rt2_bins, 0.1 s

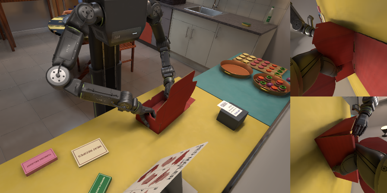R 464 -103 23, 56 6 -82, -12 99 -1, 4, tips 12 24 105, 22 40 105, 3 41 104, -10 41 102, -23 41 91. L 442 114 47, 88 9 -47, -9 100 2, 0, tips 11 -37 102, 18 -47 107, 3 -45 106, -8 -28 96, -23 -40 92. Base. Camera 916 -618 718, -56 57 -61, 66 74 8

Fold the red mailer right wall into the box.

0 128 128 128 128 128 128 255 128 128 128 127 129 129 128 128 128 128 128 128 128 128 128 128 128 128 128 128 128 255 128 128 128 128 128 128 128 128 128 128 128 128 128 128 128 128 128 128
